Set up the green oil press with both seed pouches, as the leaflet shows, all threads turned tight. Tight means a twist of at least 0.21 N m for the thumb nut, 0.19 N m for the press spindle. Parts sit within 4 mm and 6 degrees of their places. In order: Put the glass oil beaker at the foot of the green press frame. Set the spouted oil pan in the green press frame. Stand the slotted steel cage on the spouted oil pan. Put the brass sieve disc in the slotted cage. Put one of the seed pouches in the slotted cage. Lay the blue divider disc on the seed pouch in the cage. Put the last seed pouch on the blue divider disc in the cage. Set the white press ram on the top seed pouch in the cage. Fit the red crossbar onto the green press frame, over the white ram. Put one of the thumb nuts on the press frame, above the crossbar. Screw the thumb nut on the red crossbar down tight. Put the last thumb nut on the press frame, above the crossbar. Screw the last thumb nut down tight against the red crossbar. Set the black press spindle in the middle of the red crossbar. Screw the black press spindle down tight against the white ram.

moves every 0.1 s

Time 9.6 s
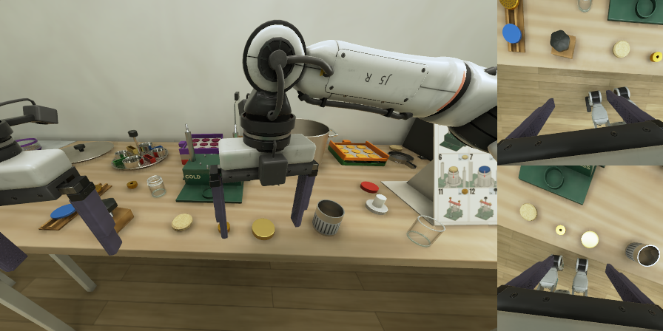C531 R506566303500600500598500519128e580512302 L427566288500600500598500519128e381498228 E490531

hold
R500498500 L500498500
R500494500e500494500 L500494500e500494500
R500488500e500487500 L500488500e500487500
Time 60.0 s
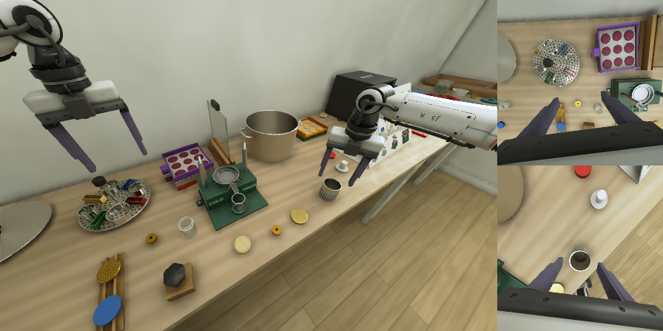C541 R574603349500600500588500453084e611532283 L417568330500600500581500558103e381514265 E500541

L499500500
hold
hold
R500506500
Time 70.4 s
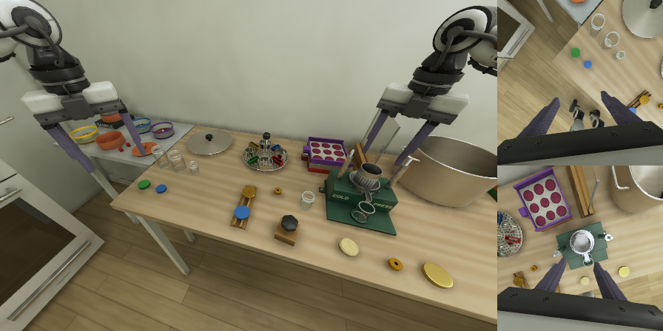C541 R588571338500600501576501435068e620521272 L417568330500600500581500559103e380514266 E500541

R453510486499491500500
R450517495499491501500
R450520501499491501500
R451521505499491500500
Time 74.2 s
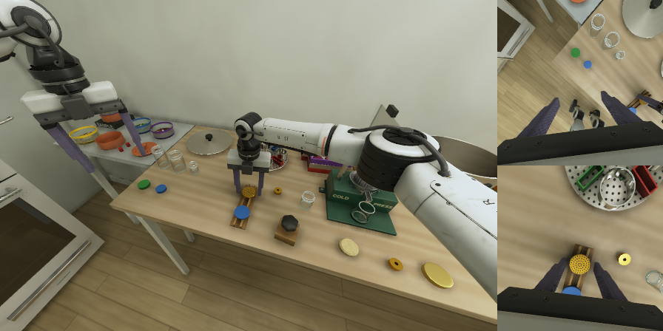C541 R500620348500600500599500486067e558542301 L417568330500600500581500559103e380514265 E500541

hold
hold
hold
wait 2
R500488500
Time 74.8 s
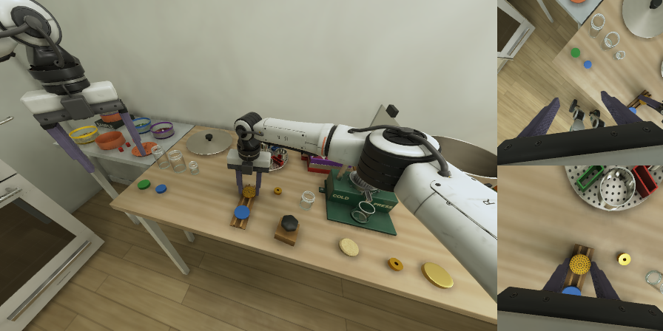C541 R500620348500600500599500486050e558542301 L417568330500600500581500559103e381514265 E500541

R500476500
R502465500500501500500
R508459500500502500500
R520458500500505500500
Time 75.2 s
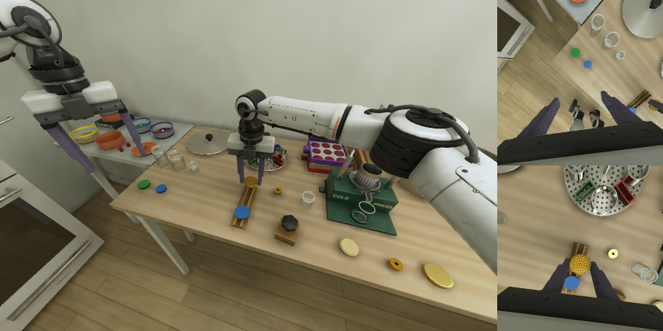C541 R503604348500600500599500483050e560534301 L417568330500600500581500559103e381514265 E500541

R532461499500508500500
R539464499499509500500
R542466499499509500500
R543468499500508500500e533481491
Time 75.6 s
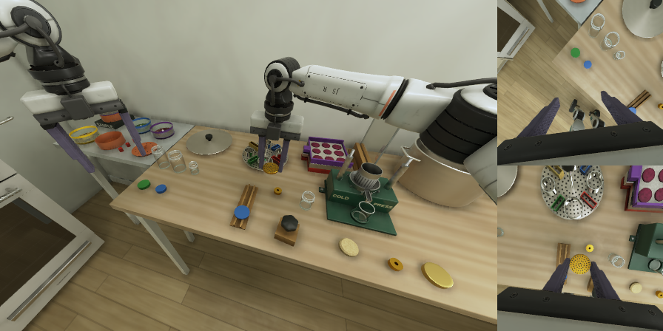C541 R520588348500600501595500470050e575526299 L417568330500600500581500559103e381514265 E500541

R543469499500508500500
R544470499499509500500
R546472498499509499500
R548476499500509499500
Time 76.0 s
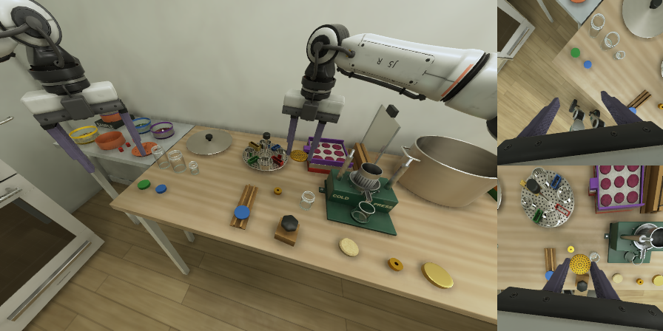C541 R537577348500600500591500459050e589520294 L417568330500600500581500559103e380514265 E500541

R548479499500509500500
R550482499500509500500
R552486499499509499500
R552490499499509499500
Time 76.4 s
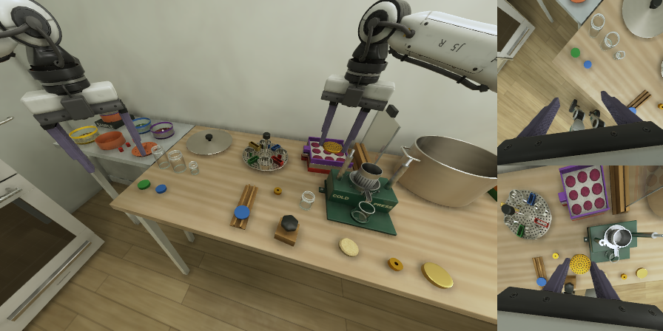C541 R560569347500600500585500447050e601518287 L417568330500600500581500559103e380514265 E500541

R552494499500509500500
R553499499500509500500e523500481
R552503499500508499500
R546509499500508499500
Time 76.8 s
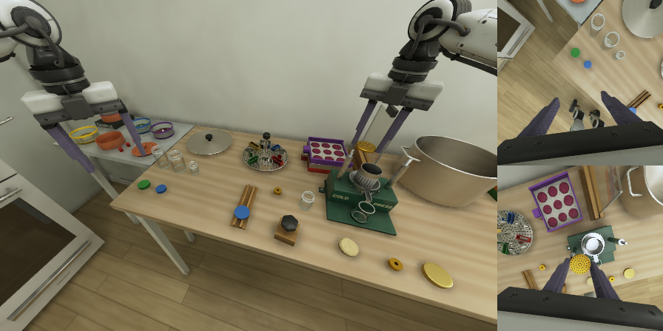C541 R585568347500600500576500435050e611518280 L417568330500600500581500559103e380514265 E500541

R539515499500507500500
R529520500500506500500
R518522500500504499500
R509520500500502499500
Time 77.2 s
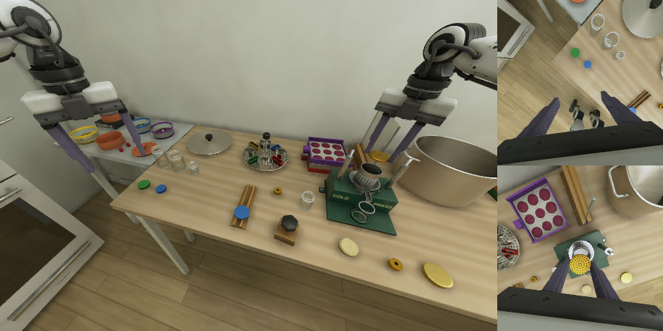C541 R596576347500600500571500429050e616523276 L417568330500600500581500559103e380514265 E500541

R504515499
R501509500
hold
hold
hold
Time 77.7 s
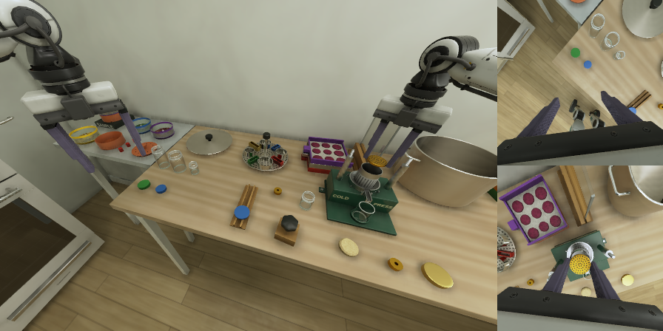C541 R597581347500600500571500429050e617525276 L417568330500600500581500559103e381514265 E500541

hold
R500505499
R499510499
R500512500
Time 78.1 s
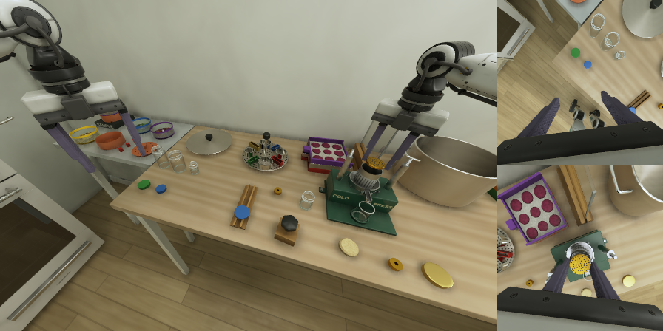C541 R597584347500600500571500429050e618526275 L417568330500600500581500559103e380514265 E500541

R500512500
R500510500
R500507500
R500505500
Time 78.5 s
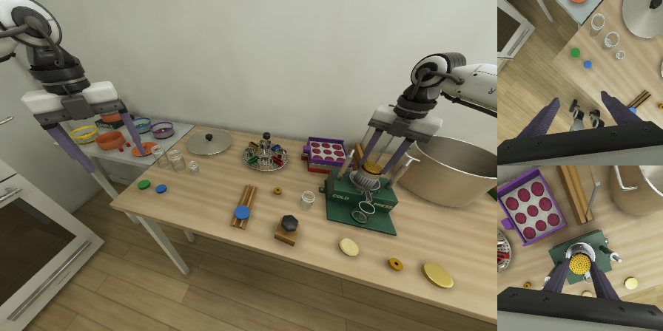C541 R597588347500600500571500429050e618527275 L417568330500600500581500559103e380514265 E500541

R500504500500500500510
R500502500500500500507
hold
hold
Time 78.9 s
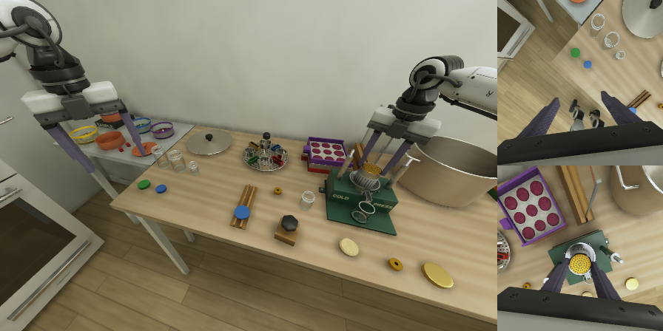C541 R597589347500600500571500429053e618528275 L417568330500600500581500559103e380514265 E500541

hold
hold
hold
hold
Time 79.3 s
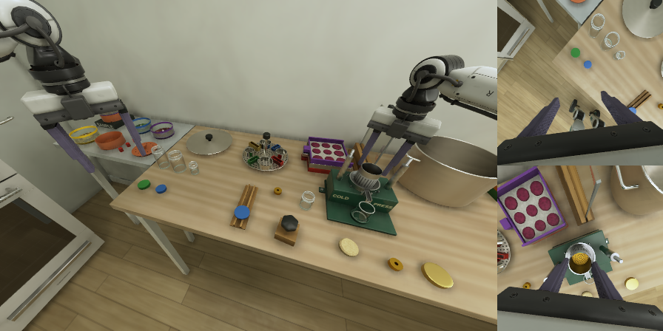C541 R597588347500600500571500429057e618528275 L417568330500600500581500559103e380514265 E500541

hold
hold
R500490499500500500510
R498481497
R493478488500496500500
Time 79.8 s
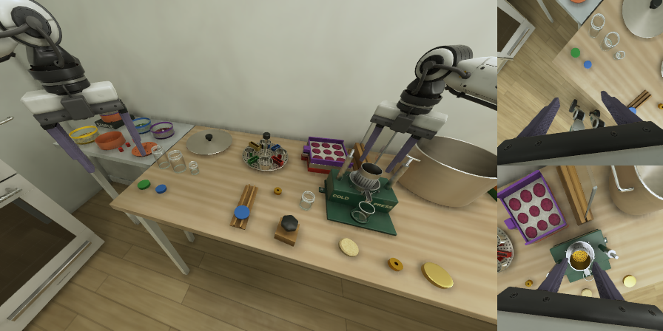C541 R596583346500600500571500430068e618526275 L417568330500600500581500559103e380514265 E500541

R488480478500491500500
R482486468500488500500
R478494461500487500500e515497479
R478505460499487500500
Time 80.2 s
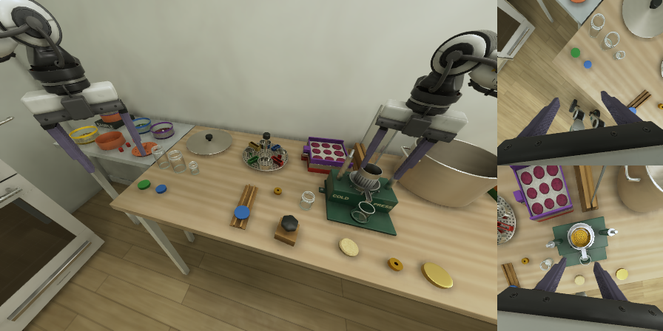C541 R588578331501600501583500444067e624525268 L417568330500600500581500559103e381514265 E500541

R478515461499487501500
R479524463499486501500
R481529466499486500500
R482532470499487500500
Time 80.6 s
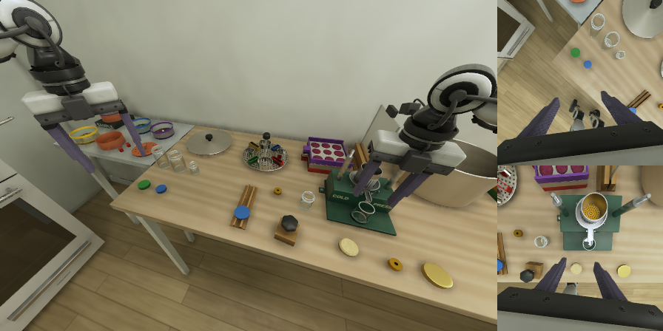C541 R581587317501600501592500460067e629529260 L417569330500600500581500559103e380514265 E500541

R484533472499487501500
R487531475499488501500
R489527479500490501500
R490523483500492500500
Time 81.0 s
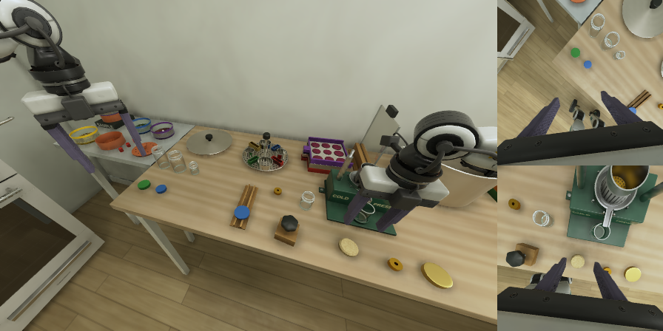C541 R574602305500600501598500479067e631533256 L417569330500600500581500559103e380514265 E500541

R492520486499493500500
R494515490499494500500
R496511492500496500500
R497506496500498501500
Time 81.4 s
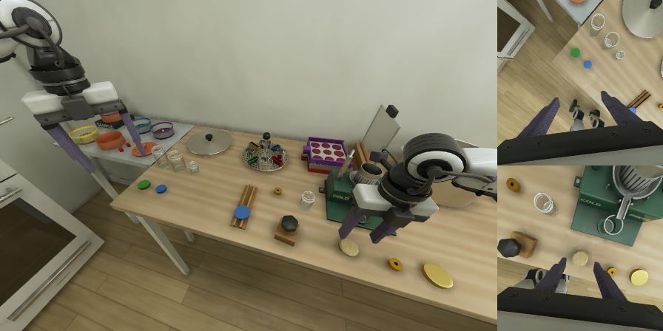C541 R572608301500600500599500486067e632535256 L417569330500600500581500559103e380514265 E500541

hold
R500500500500500500500
hold
hold
hold
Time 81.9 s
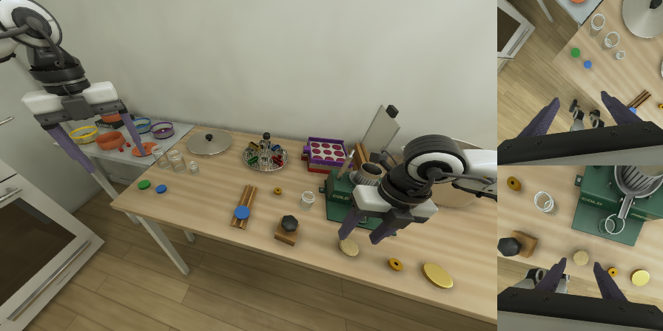C541 R571609300500600500599500486067e632536256 L417569330500600500581500559103e380514265 E500541

R501509500e500499500
R501519500
R500523500
R500522499
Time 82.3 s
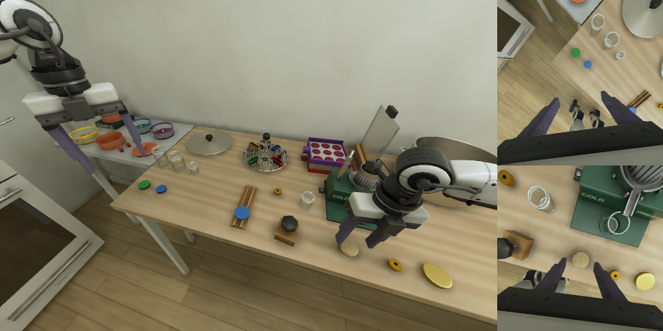C541 R572616300500600500599500486067e632537256 L417569330500600500581500559103e380514265 E500541

R501518499
R500515500
R500512501
R500509500
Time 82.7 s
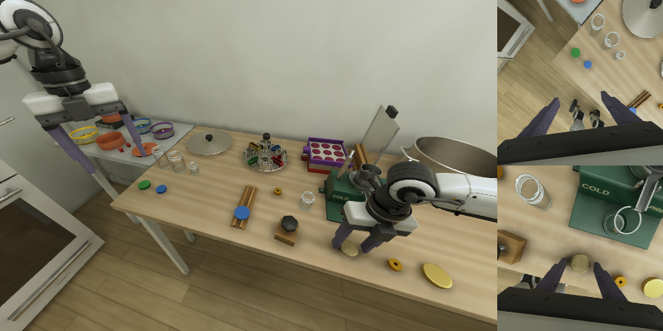C541 R572623300500600500599500486067e631539257 L417569330500600500581500559103e380514265 E500541

R500505500
hold
hold
R500500500500500500479
hold
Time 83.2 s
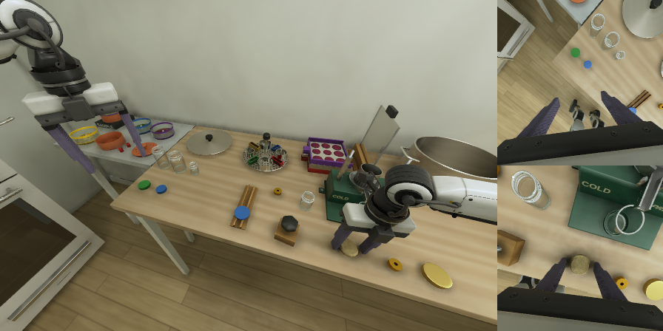C541 R572624300500600500599500486067e631540257 L417569330500600500581500559103e380514265 E500541

hold
hold
hold
hold
R500488500
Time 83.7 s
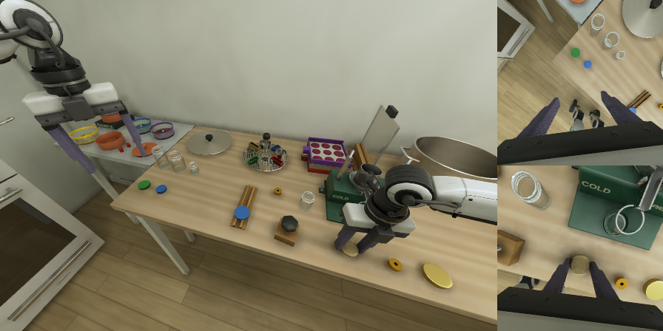C541 R572624300500600500599500486049e631540257 L417569330500600500581500559103e380514265 E500541

R500476500
R501466501500501500500
R502461504500502500500
R506459512500506500500
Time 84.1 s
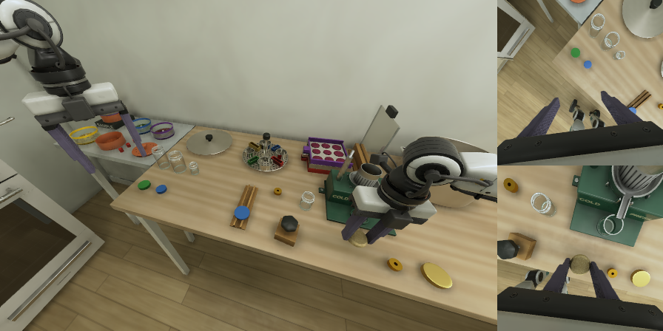C541 R573608302500600501599500484049e632536256 L417569330500600500581500559103e380514265 E500541

R511458520499510500500e498485503
R514458526499511500500
R516460529500512500500
R518464532500512499500
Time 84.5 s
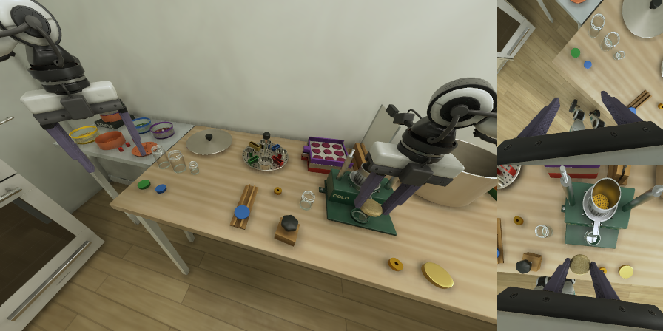C541 R579589314499600500594501466049e630530258 L417568330500600500581500559103e381514265 E500541

R520469536500512499500
R521476540500512500500
R523484542501511500500
R523491540501510499500e487492518
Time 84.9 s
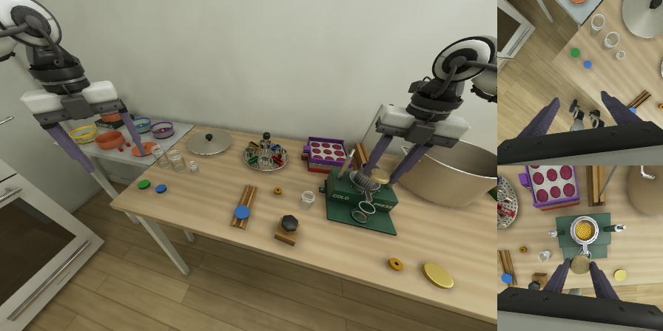C541 R588579331499600500587501451049e625526266 L417568330500600500581500559103e381514265 E500541

R521497537501510499500e486494519
R517500532501508499500e487497517
R514503526501507499500e488498515
R512504520501505499500
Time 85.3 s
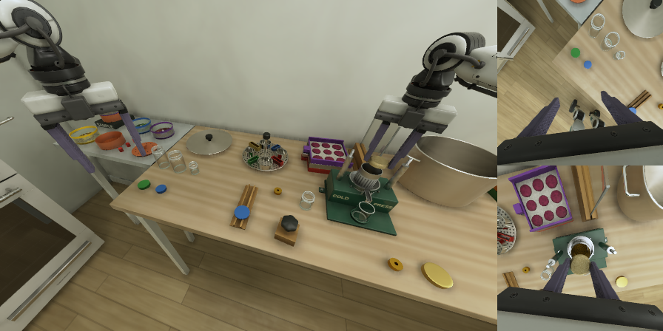C541 R595579344500600500580500440049e619524273 L417568330500600500581500559103e380514265 E500541

R509503515501503499500
R505502508501502500500
hold
R500500500
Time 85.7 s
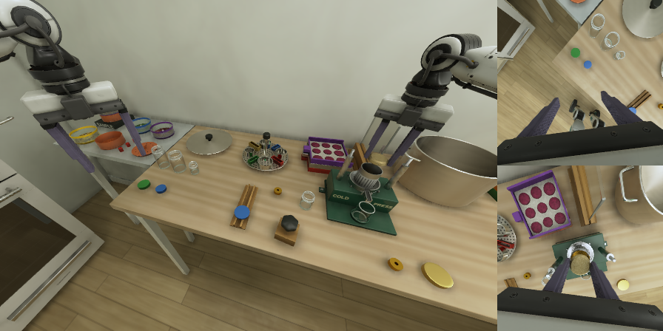C541 R597580347499600500579501438049e617524275 L417568330500600500581500559103e380514265 E500541

R500500500500500499500
hold
hold
R500505500
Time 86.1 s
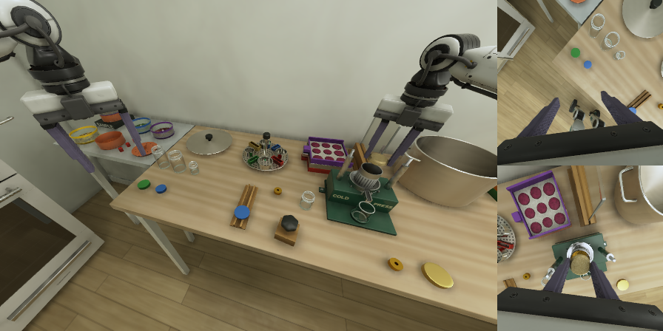C541 R597580347500600500579500438049e617524276 L417568330500600500581500559103e380514265 E500541

R500511500
R500514500
R500513500
R500510500
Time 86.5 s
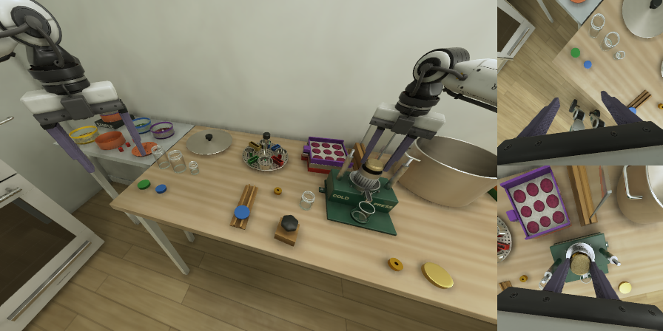C541 R597586347500600500579500438049e618526275 L417568330500600500581500559103e381514265 E500541

R500508500
R500507500
R501505500500500500507
hold
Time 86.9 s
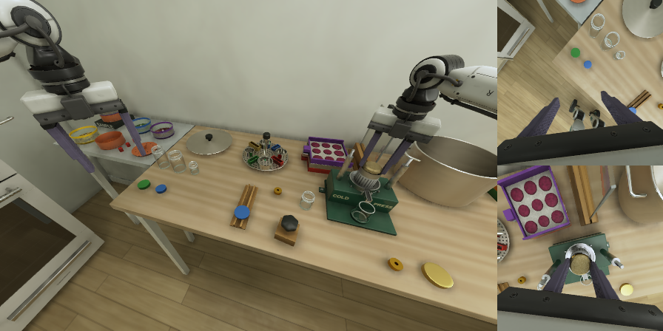C541 R597588347500600500579500438050e618527275 L417568330500600500581500559103e381514265 E500541

R500501500
hold
hold
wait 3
R499490498
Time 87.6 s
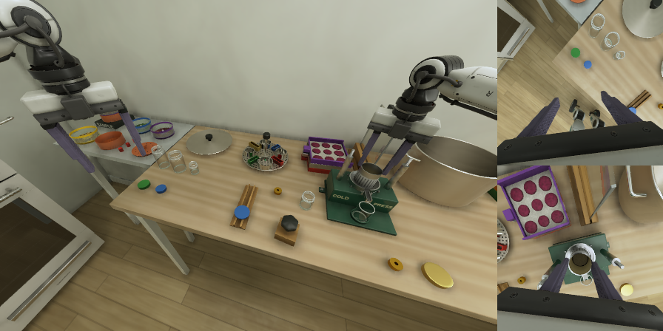C541 R597589347500600500579500438056e618528275 L417568330500600500581500559103e380514265 E500541

R497482494
R490483482
R482488472500500500512
R474493469500499500500
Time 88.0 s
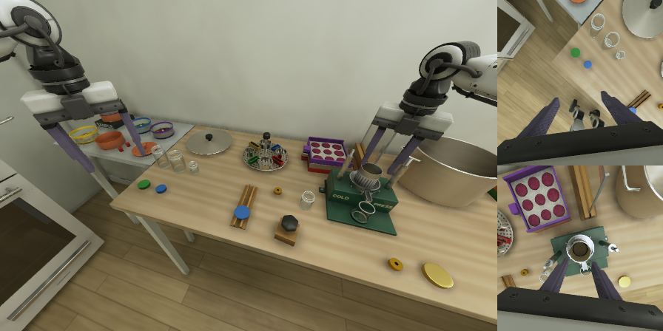C541 R594583342501600500579500438056e622526271 L417568330500600500581500559103e381514265 E500541

R466498472499497501500
R460504480499494501500
R455508487499490500500e492497510
R452511492499488500500e487497516
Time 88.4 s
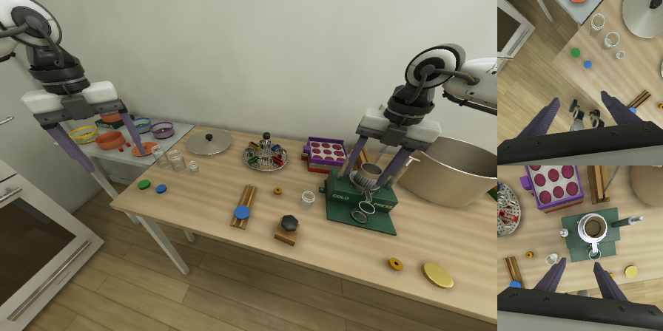C541 R576583330501600500584500446068e621525271 L417568330500600500581500559103e380514265 E500541

R452513495500488501500e484500519
R452515497500489501500e481501521
R452515498500489500500e477500523
R452515499500488500500
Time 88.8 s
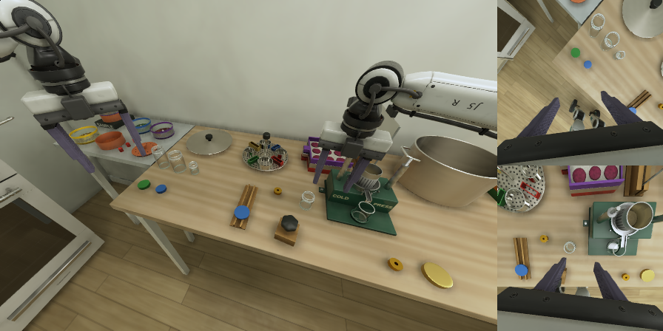C541 R555589328501600500592499462068e612525281 L417568330500600500581500559103e380514265 E500541

R452515499500488501500
R452515499500488501500
R452515499500488501500
R452515500500489501500
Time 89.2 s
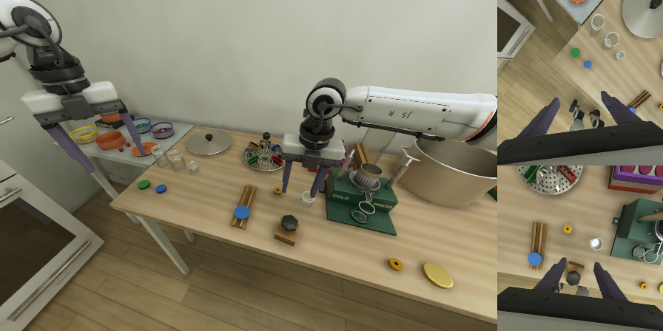C541 R536595328500600500597500477068e599527291 L417568330500600500581500559103e380514265 E500541

R453515500500489500500
R454515499500488500500
R455514499500489501500e464505513
R458513499501490501500e466504510
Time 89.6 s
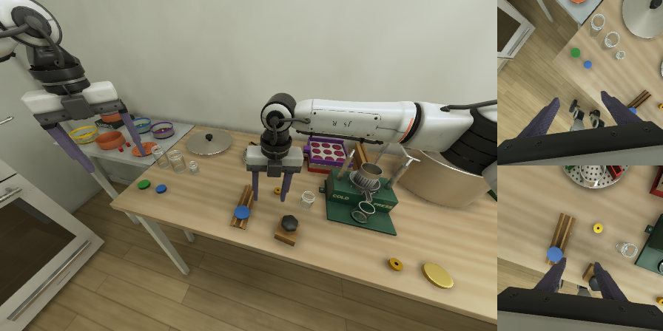C541 R515602327501600499600499495068e582530298 L417568330500600500581500559103e381514265 E500541

R463511499501491500500
R469509500500492500500
R474508500500494501500
R480506500501496501500
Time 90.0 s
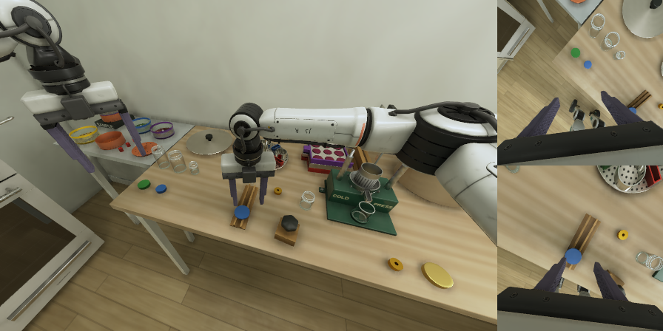C541 R498607327500600500600500509068e568533301 L417568330500600500581500559103e381514265 E500541

R486504500501496501500
R492503500
hold
hold
